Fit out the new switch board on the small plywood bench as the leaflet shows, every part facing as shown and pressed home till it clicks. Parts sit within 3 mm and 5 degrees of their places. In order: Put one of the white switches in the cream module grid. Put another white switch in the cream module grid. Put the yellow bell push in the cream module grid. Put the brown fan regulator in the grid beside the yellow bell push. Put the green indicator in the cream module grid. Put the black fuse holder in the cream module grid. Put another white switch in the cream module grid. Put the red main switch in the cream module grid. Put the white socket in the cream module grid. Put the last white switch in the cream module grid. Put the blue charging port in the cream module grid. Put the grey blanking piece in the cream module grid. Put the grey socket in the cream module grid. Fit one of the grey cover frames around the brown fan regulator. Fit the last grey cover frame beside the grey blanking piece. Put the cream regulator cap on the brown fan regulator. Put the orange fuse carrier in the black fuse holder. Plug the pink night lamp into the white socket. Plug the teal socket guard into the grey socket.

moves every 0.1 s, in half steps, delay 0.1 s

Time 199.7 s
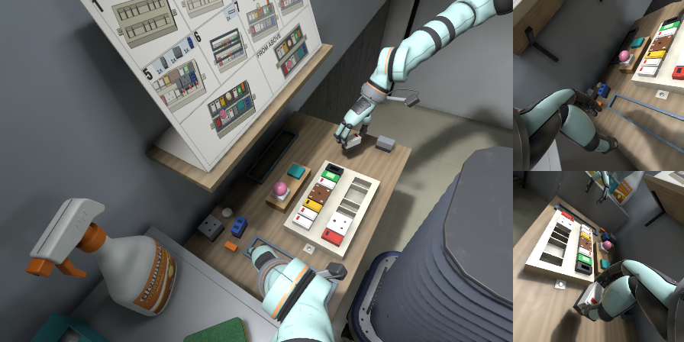C552 R549645377501600497411499454040t512513604i517565605m503565605e633581421 L492638290500600500559500419050t513492604i517429606m504429605e511556208

R489496449500438498500
R487498449500438498500
R488498451500438498500
R490496452503438496500
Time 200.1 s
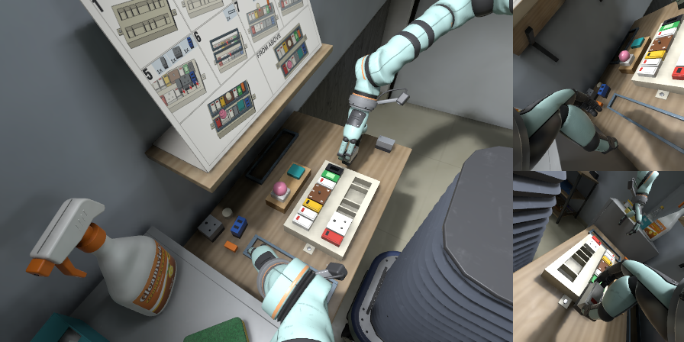C552 R546645366502600499443501418040t512513604i517565605m503565605e620580419 L492638290500600500559500419050t513492604i517429606m504429605e511556208

R491496450505438497500
R489496449505438497500
R488496451505440497500
R490498452505440495500
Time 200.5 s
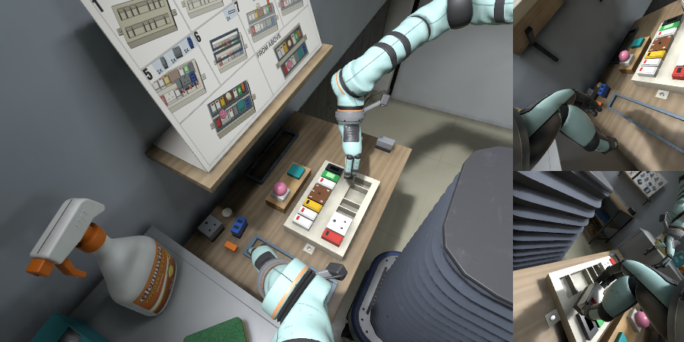C552 R543644355504600504487504401040t512513604i517565605m503565605e605581412 L492638290500600500559500419050t513492604i517429606m504429605e511556208

R491498450505440495500
R491496450505440495500
R490496452505440495500
R490496452507438495500
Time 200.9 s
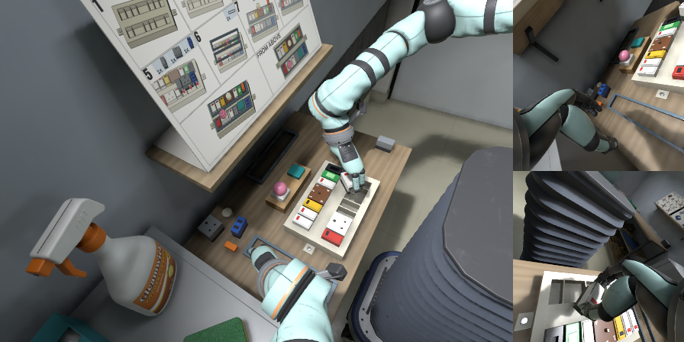C552 R541645345506599510533507406040t512513604i517565605m503565605e589581400 L492638290500600500559500419050t513492604i517429606m504429605e511556208

R492496452507440495500
R494496454505446497500
R493496460505452497500
R495498469505462497500
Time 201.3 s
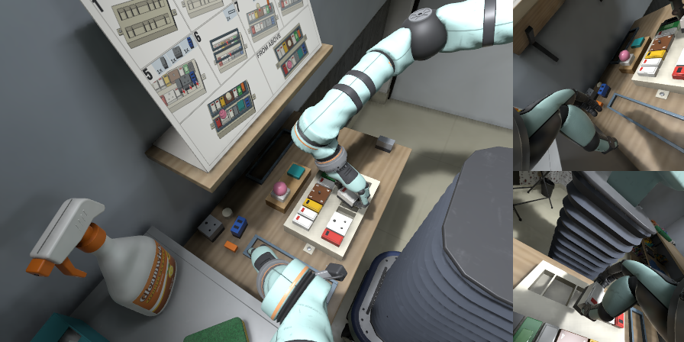C552 R538645334504599515570508429040t512513604i517565605m503565605e576580384 L492638290500600500559500419050t513492604i517429606m504429605e511556208

R498498477504470499500
R500496486502480500500
R501498492502490500500
R502502498
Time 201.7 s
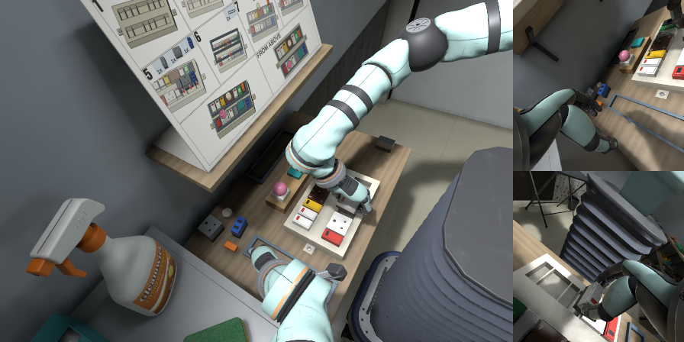C552 R537645330502598518583509445040t512513604i517565605m503565605e571579374 L492638290500600500559500419050t513492604i517429606m504429605e511556208

R502504500
R502504500
hold
hold
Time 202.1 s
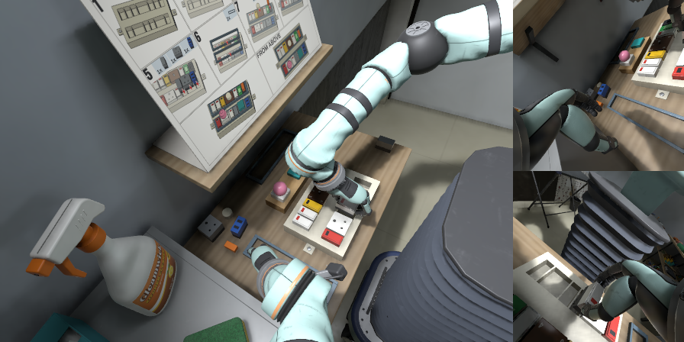C552 R537646330502598519584509446040t512513604i517565605m503565605e571580372 L492638290500600500559500419050t513492604i517429606m504429605e511556208

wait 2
R504500501
R504502501
R504504501
R504506501500498498500
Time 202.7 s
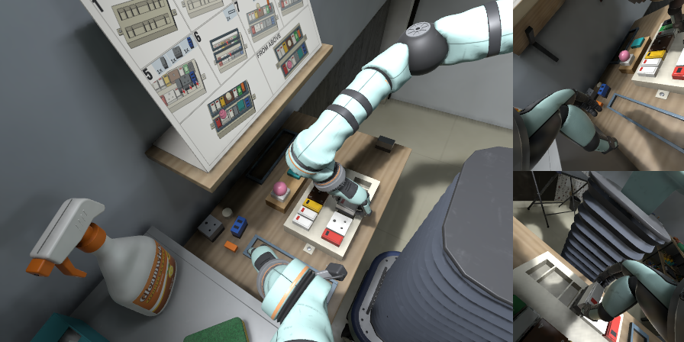C552 R537647330502598519583509446040t512513604i517565605m503565605e571580372 L492638290500600500559500419050t513492604i517429606m504429605e511556208

R504506501
R502506502t500521496i500486498
R502506502
R504506501
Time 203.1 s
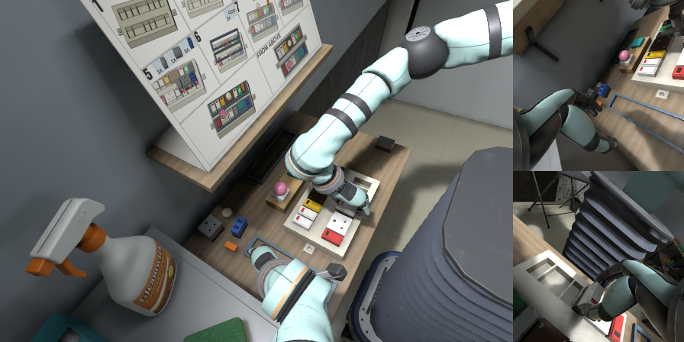C552 R537649330503598519584508446040t512513604i517565605m503565605e571581371 L492638290500600500559500419050t513492604i517429606m504429605e511556208

R504506501
R502508500
R503506496
R505500493
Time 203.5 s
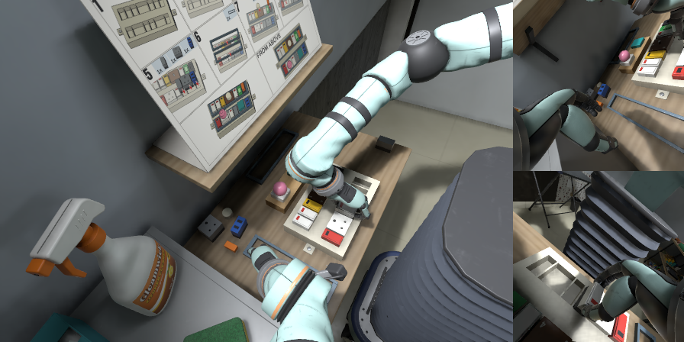C552 R537651330502598519584508446040t511513604i517565605m503565605e572583370 L492638290500600500559500419050t513492604i517429606m504429605e511556208

R505500493496502501500
R504502501486502502500
R505502509475500502500
R504504511477500502500
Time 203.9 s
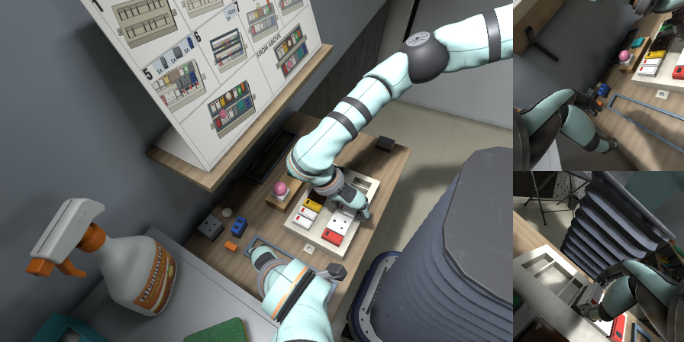C552 R537652329502599512583505445040t512512605i518564605m503565605e572584371 L492638290500600500558500419050t513492604i517429606m504429605e511556208

R504506511484500501500
R503504507490500500500t502523495m501493498
R502502502
hold
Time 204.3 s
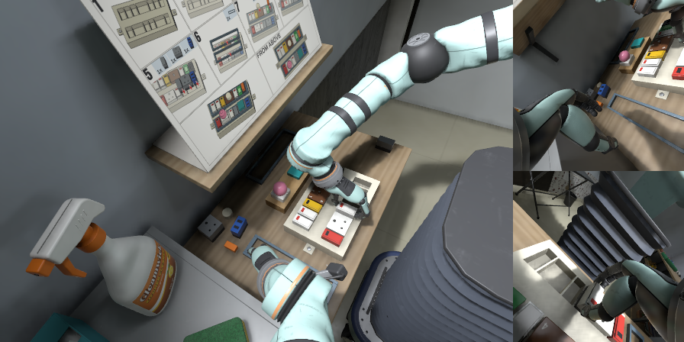C552 R538653331501600501583500445040t512512604i517564605m504565605e575587375 L492638290500600500559500419050t513492604i517429606m504429605e511556208

hold
Rt502527493i500484496m500492498
R504504501t503539485i499475492m500487496
R504508501t504543483i499472491m500485496
R502510500t504543482m500485495
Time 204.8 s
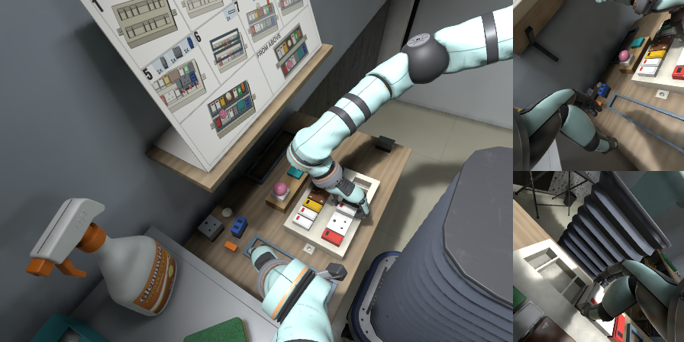C552 R538653331501600501583499445039t513513604i518564605m504565605e575588375 L492638290500600500559500419050t513492604i517429606m504429605e511556208

R502512500
R504512499
R504512499
R502514498
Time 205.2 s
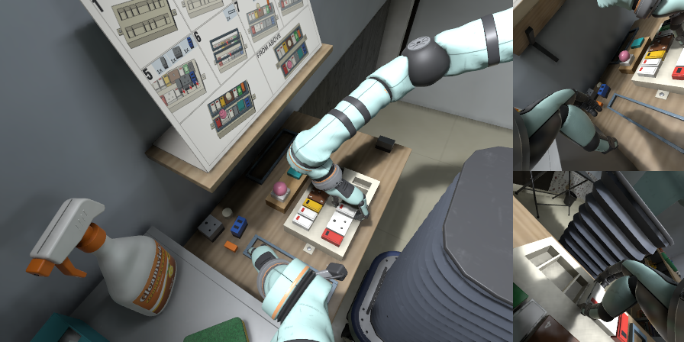C552 R538655331501600501583500445038t512513604i517564605m504564605e576589374 L492638290500600500559500419050t513492604i517429606m504429605e511556208

R502518498
R502518498
R504516499
hold
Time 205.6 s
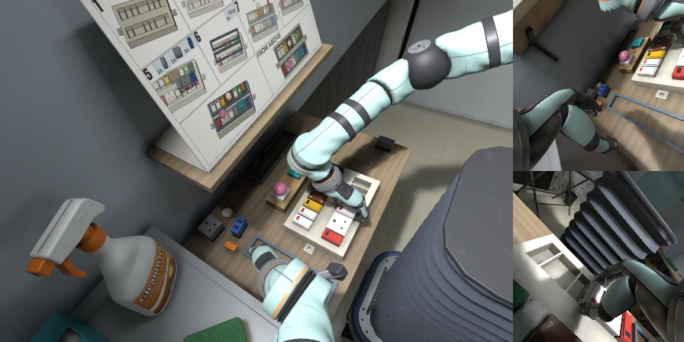C552 R538657331501600501583500445038t513513604i517564605m504564605e576589372 L492638290500600500559500419050t513492604i517429606m504429605e511556208

hold
R502510500
R502506500e498498498
R502502498e500496498
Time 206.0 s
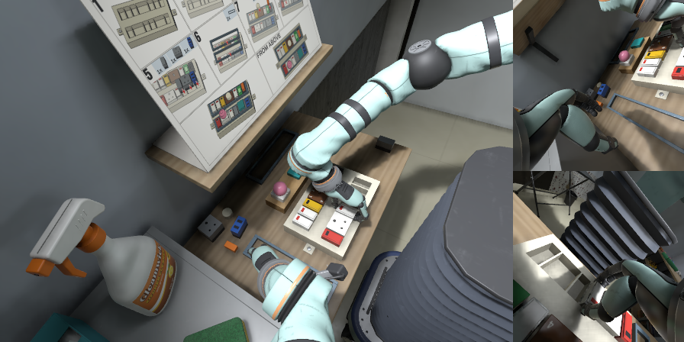C552 R538657331501600501583500445038t513513604i517564605m504564604e576590372 L492638290500600500559500419050t513492604i517429606m504429605e511556208

R502498498e500498498
Re500498498
R502498498
hold
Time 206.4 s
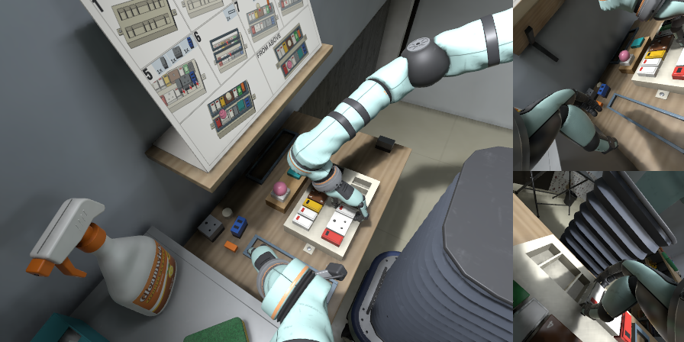C552 R538657331501600501583500445039t513513604i517564605m504564605e575588373 L492638290500600500559500419050t513492604i517429606m504429605e511556208

hold
Rt503532490i500480494m500489497 Lt500497500i500502500m500503500
R502496498t501510498i500494499m500497499 Lt500495500i500508500m500505500
Rt500499500i500501500m500501500 Lt500495500i500506500
Rt500499500i499501500m500501500 Lt500495500i500505500m500505500
R504494501t499499500i499502500m500502500 Lt500496500i500504500m500505500
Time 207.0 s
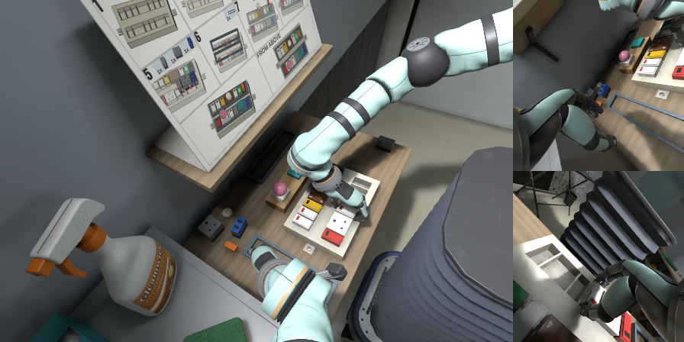C552 R538657331501600501583499445041t513512604i518565605m504566605e575588373 L492638290500600500559500419041t513488604i517435606m504433605e511556208

R504492501t500499500i500502500m500502500 L502496502t500496500
R502482500t500494499i500506500m500506500 L496498513500496500500i500504500m500501500
R502468500t500494500i500505500 L489498527500490500500t501487498i500509498m500504499
R504450503t500497500i500502500m500502500 L481498541500486500500t500498500i500501500m500501500
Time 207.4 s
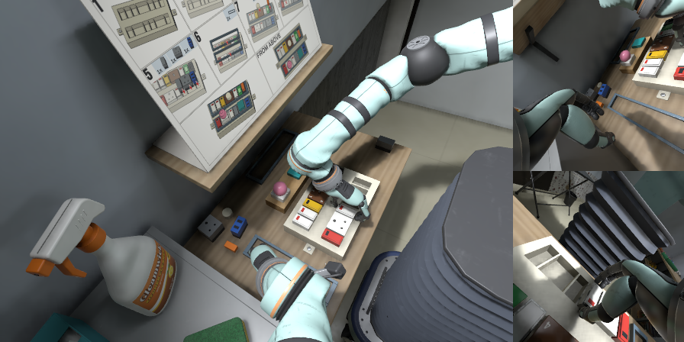C552 R538655331501600501583500445048t513508604i517569605m504569605e575587374 L491638291500600500560500420033t513484604i517439606m504438605e511556209

R505434505500502500500t500501500 L472498554500482502500t500501500i500497500
R511432518500518500500t500503500 L464496569500476502500
R519440532498536500500 L458496578502472502500
R525464543498550500500 L457496582506470509500
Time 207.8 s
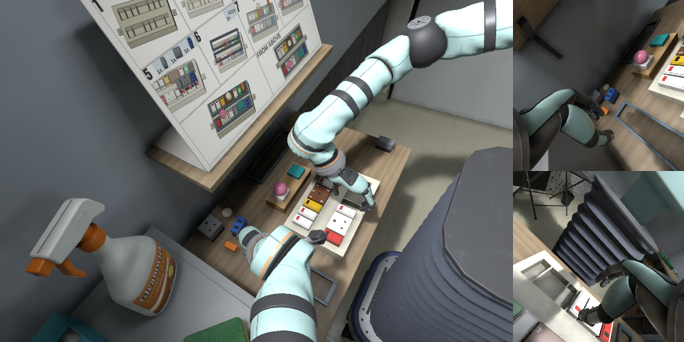C552 R538642332501600502580501440052t513506604i517571605m504571605e576581382 L484639302500600500570500429029t513481604i517440605m504439605e505563219

R529488552498558500500 L459496582510470514500t500501500e483544574
R531498552498562500500 L459500580511470516500e488544577
R531498552498562500500 L461508574512472514500
R531498552498560498500 L473530552504480503500
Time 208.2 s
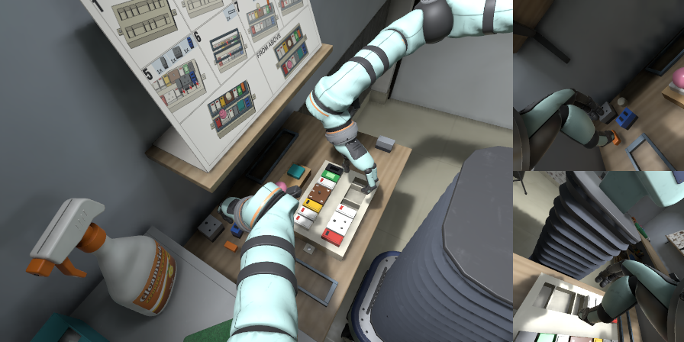C552 R544638343500600500549500413051t513508604i517571605m504571605e589580401 L474639320493600505584509447031t513482604i517439605m504439605e501572235

R529498552500560498500 L485552528495490493500
R529500552500562500500 L494554511492496488500
R529498552498562500500 L498542502492500488500
R531498552500560500500 L500526500495500493500
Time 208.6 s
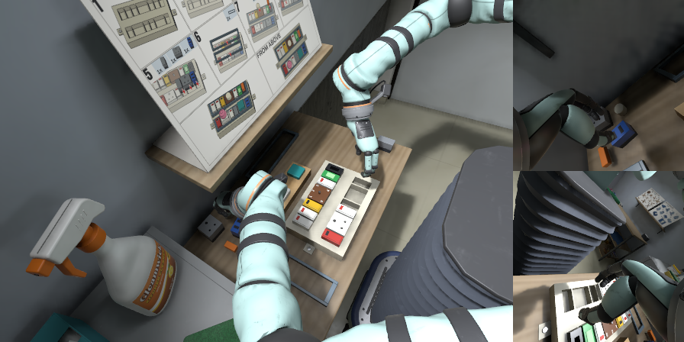C552 R550638354501600500504500400051t513508604i517571605m504571605e607580414 L470649328496600503589505455031t513482604i517439605m504439605e501580246

R532498550500560500500e580480532 L502514498496500497500
R530498550500560500500
R529498552500560500500
R529498552500560500500
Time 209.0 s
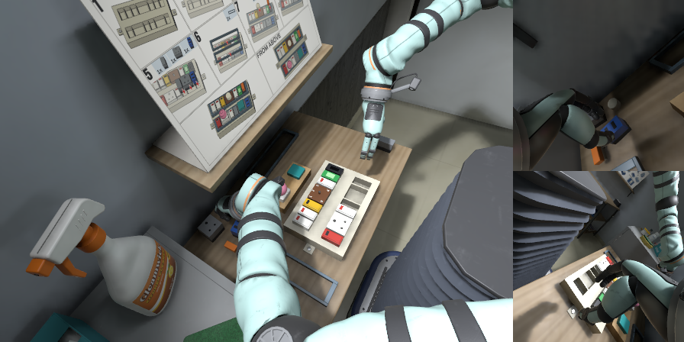C552 R556638366501600500458500409051t513508604i517571605m504571605e626576421 L470653328500600500589500455031t513482604i517439605m504439605e502581249

R530500550500560500500
R530500550500562500500
R528498550500560500500
R525496545502554500500
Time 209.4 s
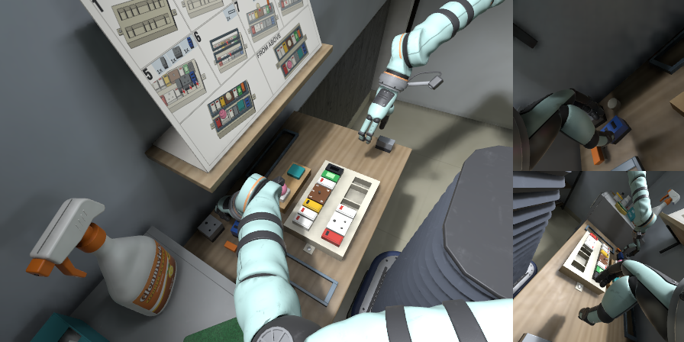C552 R562638378500600499421500438051t513508604i517571605m504571605e642572424 L470653328500600500589500455031t513482604i517439605m504439605e502581249

R524498539502550500500
R519498532502540500500
R514498523500530500500
R510498514500520500500
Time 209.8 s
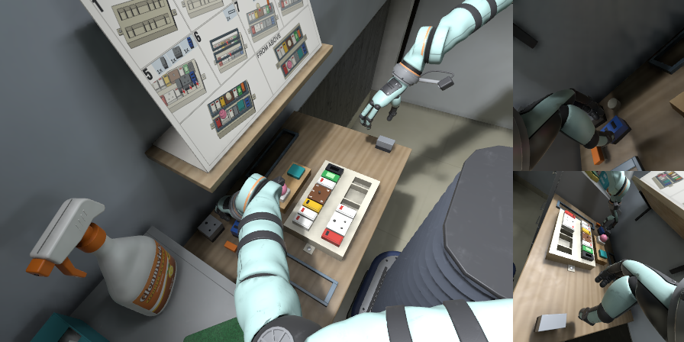C552 R567638387500600500404500471051t513508604i517571605m504571605e652571423 L470653328500600500589500455031t513482604i517439605m504439605e502581249

R507498507502510500500
R504498503502504500500
hold
hold
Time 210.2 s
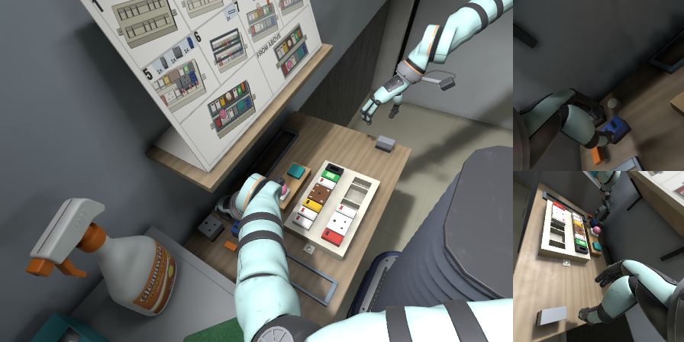C552 R568638389500600500402500481051t513508604i517571605m504571605e655571422 L470653328500600500589500455031t513482604i517439605m504439605e502581249

hold
hold
R501498496 L500498498
L499498496
R501496496
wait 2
